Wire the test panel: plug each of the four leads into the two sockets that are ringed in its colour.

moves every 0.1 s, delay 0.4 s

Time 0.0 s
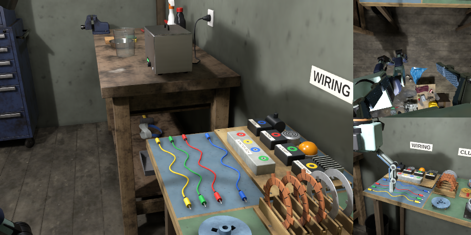C523 R413554400500600500551500414138e337467441

hold
B502498499
B506494495
B512489491
B518483486
B524478482
B529473478
B532470475
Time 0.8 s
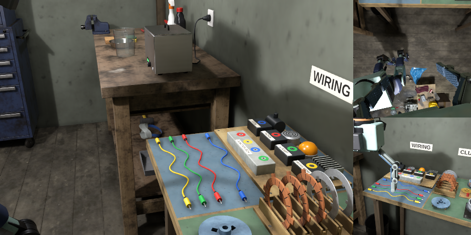C523 R415554398500600500550500413138e339467441

B535467473
B537465471
B538463470
B538463471
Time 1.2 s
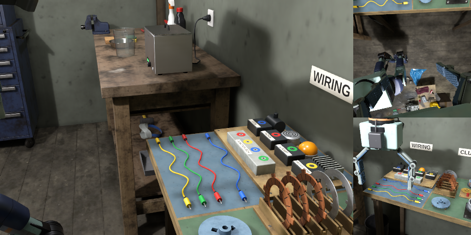C523 R427554391500600500545500411138e351467438

B538464471
B536466472
B533468474
B529472478
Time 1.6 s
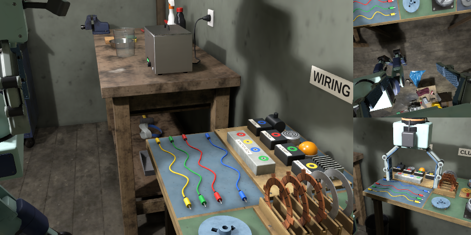C523 R443554378500600500537500407138e372467432

B525476480
B520482484
B515487488
B509492494
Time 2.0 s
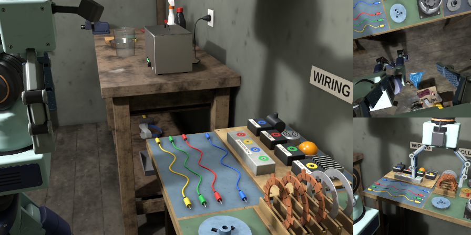C523 R458554365500600500529500404138e392467424

hold
hold
hold
hold
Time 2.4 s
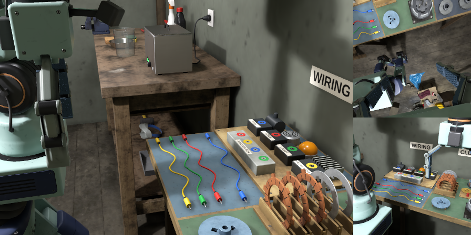C523 R465554358500600500525500403138e403467419

hold
R508504507500497502500
R518509515499493504495
R526513522498488507500
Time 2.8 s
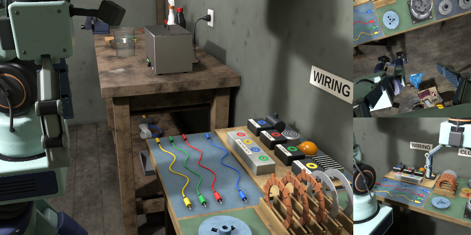C523 R465554358500600500525500403138e404467419

R528515524497486508487
R529516526496485508500
R529515526496484508489
R529515526496484508500
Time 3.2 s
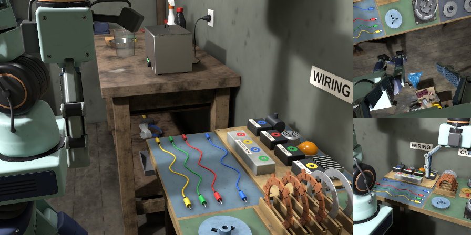C523 R470557362496600499531500405136e407466419

R531515527495485507485
R530515527495485507500
R528515526495485507482
R529516527494484506500
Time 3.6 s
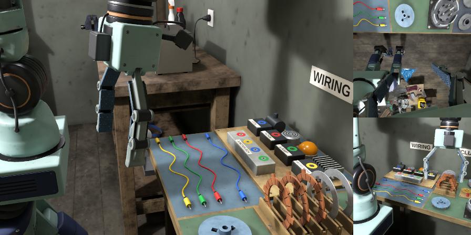C523 R483563374484598490553500415116e419465420

R529515527494484505481
R529515527493484505500
R529516527493485505481
R529516528493485505500
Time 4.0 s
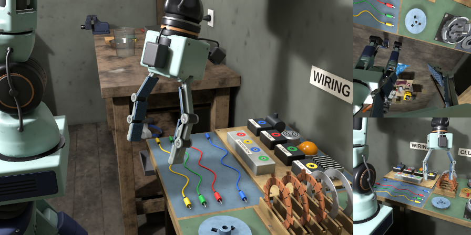C523 R495570385477595477571500429094e435466425

R528516528492485504483
R528516527492485503500
R527516527492485503486
R527516527492484503500
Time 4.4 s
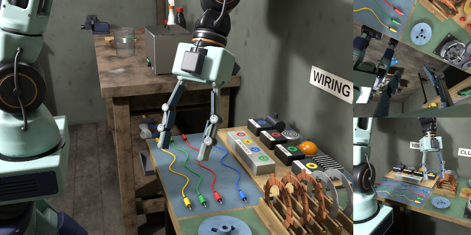C523 R508577398476589461586500448069e448469433

R528516528492484502491
R528516528491484501500e517519530
R526516527491485501497e514520531
R526520527491484500500
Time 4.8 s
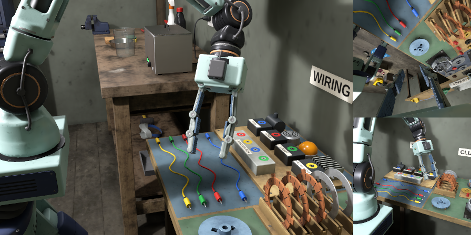C523 R520584410482582446595500469048e460476443

R525524525491484500500
R521533522491485500500
R515539517492486499500
R508539511494488499500
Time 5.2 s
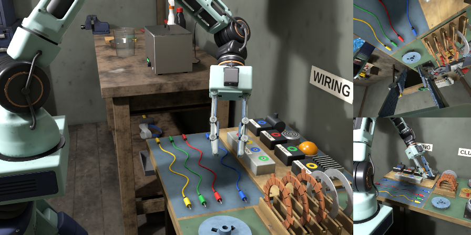C523 R532591423494573432600500492040e468485456

R502532504497492499500
R500524500499496499500
R500514500
R500507500
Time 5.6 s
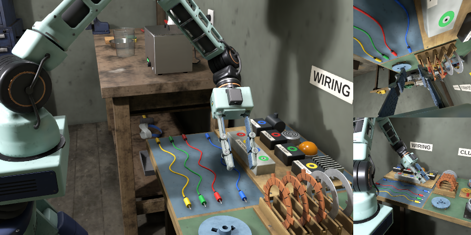C523 R540606432510563423599501514040e474497470

R500504500
hold
hold
hold
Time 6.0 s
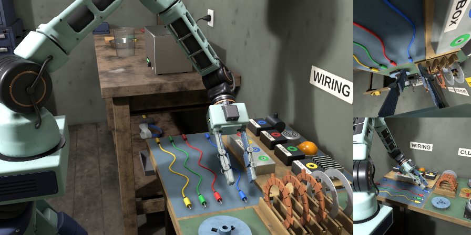C523 R541615432515561422598500519040e476504475

R502509498500500500486
R503519497499500500484
R502520498
R501515500
R500508500
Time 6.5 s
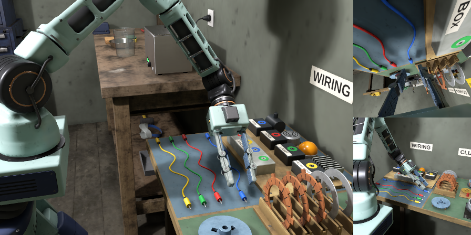C523 R541616432515562423598500519040e476504475

hold
R500502500501500500476
hold
hold
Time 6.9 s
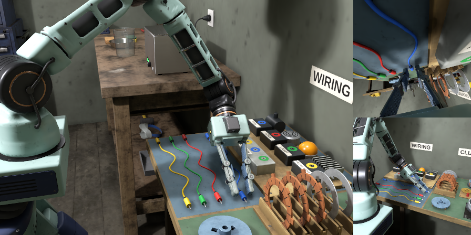C523 R542623431515561422598500519024e479510477

hold
hold
hold
R500495500502500501500
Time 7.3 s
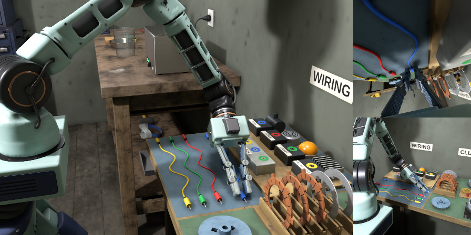C523 R541623431515561422598500519011e479510477

R501484500507501501500
R502474501512502502500
R503470504516503503500
R505471507518505503500
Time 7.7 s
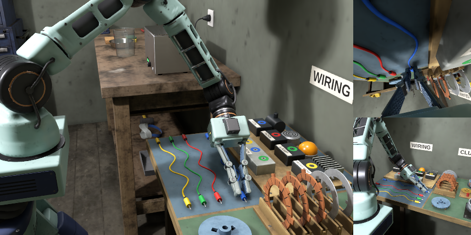C523 R542623431515561422598500519010e479510477

R506473509518506502500
R507475511518506502500
R507476512519506502500
R508478513519505501500
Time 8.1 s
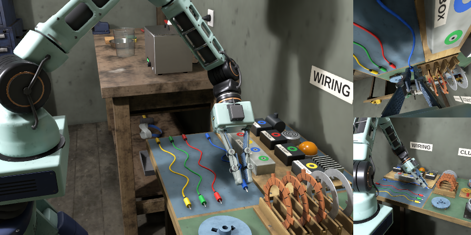C523 R542614432511573433599500516010e477498466

R507481513518505501500
R507483515518506501500
R508485516519506500500
R508489516519505500500
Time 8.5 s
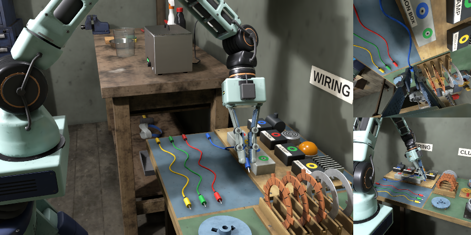C523 R545602437503589455600500507010e474487451

R508492517519506499500
R508495517519506499500
R507497517519504498500
R507499518519503498500
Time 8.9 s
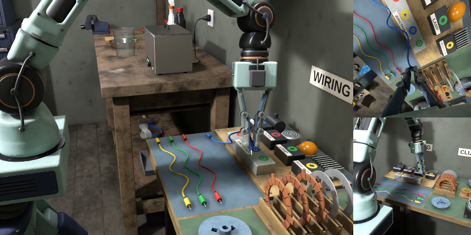C523 R548595443500598481600500499010e473484441

R506500518519502498500
R506500518520500498500
R507500518520500498500
R507503517520500498500
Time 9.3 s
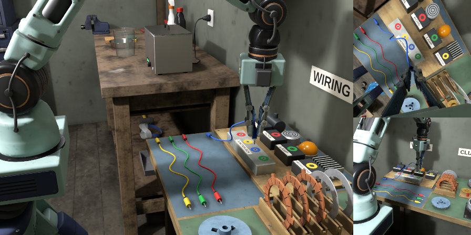C523 R551592450501600509600500492010e474483432

R507508517520500498500
R505515513517500498500e514515479
R503522507513500498500
R501523503508500499500
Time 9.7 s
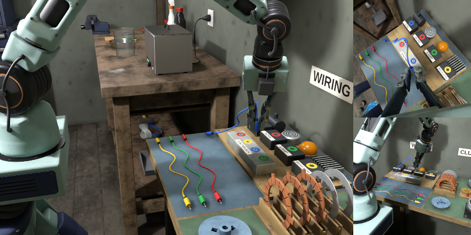C523 R554592458503593537600500490010e476484423

R500517501504500500500
R499510500
R499505500
R500502500
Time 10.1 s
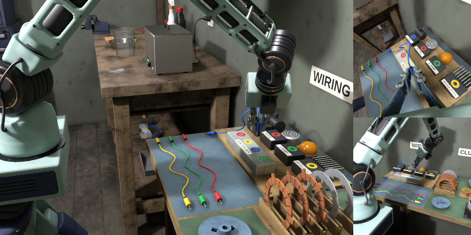C523 R556598464505581559600500491010e482490414

hold
hold
hold
hold
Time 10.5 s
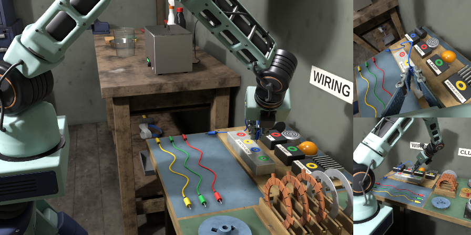C523 R556603464505579562600500491010e485494411

R500504499
R500507499
R500509499
R500508500
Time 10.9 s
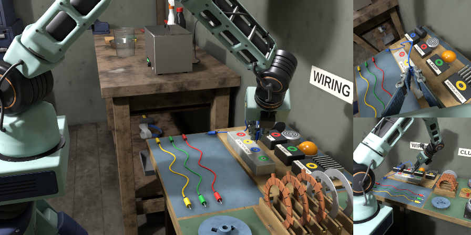C523 R556604464505579561600500491010e485494411

R500508500
R500508500
hold
hold
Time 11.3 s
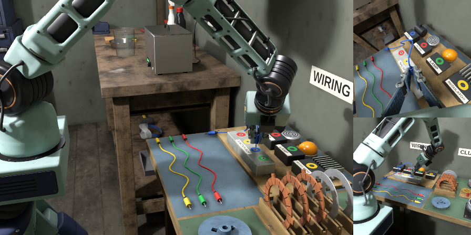C523 R556607464505579561600501491010e486495410

hold
hold
hold
hold
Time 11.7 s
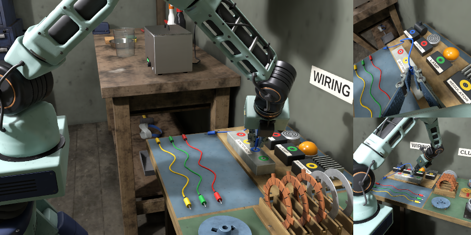C523 R556609464505579562600501491010e487497410

R500506500
R499511499
R499515499
R499515499499501500500
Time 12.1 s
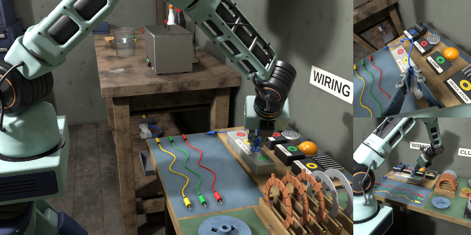C523 R556609464505579562600501491010e487497410

R499515499
hold
hold
hold
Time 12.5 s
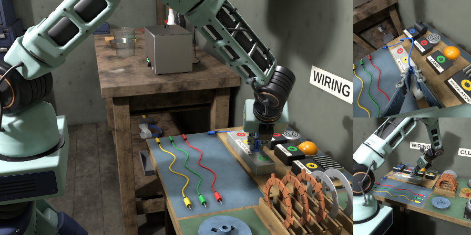C523 R556611464506578563600500491010e488498409

hold
R500505500
R500500500498500501513
R501499500
hold
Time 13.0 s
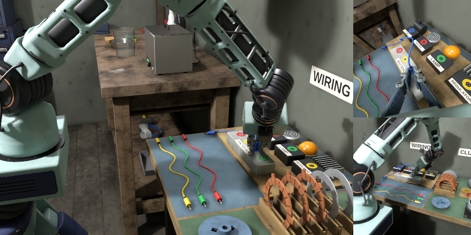C523 R556612464507578563599499490010e488498408

hold
R499498499
R498488492499501500500
R497476486498503500500
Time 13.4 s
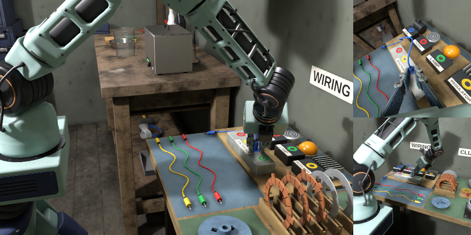C523 R556612464506578562599500490022e488498409

R493469491494508501500
R491468500491512502500
R490473510490514503500
R491480513490515504500
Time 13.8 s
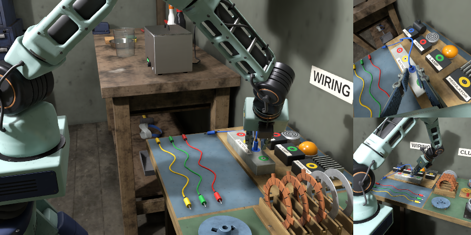C523 R556608462507579561599500489023e487496409

R492485515490515504500
R492486516490515504500
R492488517490515505500
R492489519490516506500
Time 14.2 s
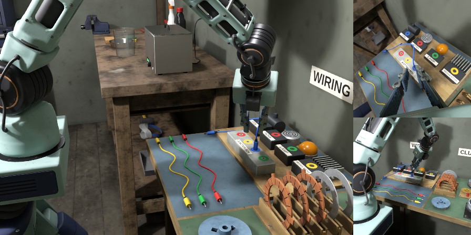C523 R552595462515586548595500470023e474483417

R492492519491516506500
R491494519491515507500
R492496520492515507500
R492499521492516507500
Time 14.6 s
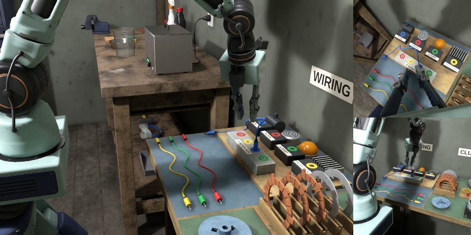C523 R548589470518593531586500449023e465477431

R492501521492516508500
R492503520493516509503
R493505519494516509500
R494505519495515509505
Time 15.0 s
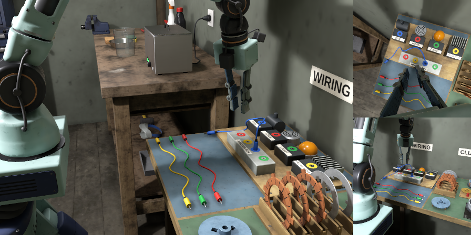C523 R545587478514598515572500431023e462476442

R494505520495515509500
R494506520495515509503
R493506520496516510500
R494506519497516510500
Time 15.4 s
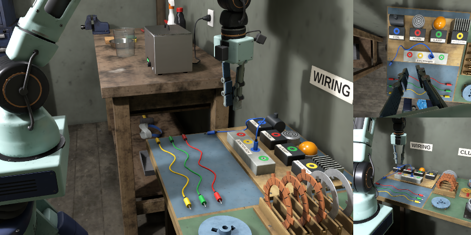C523 R541588487503600502553500415028e465481452

R495506518498515510500
R495506518498515510505
R495507518498515510500
R495509518499515511503
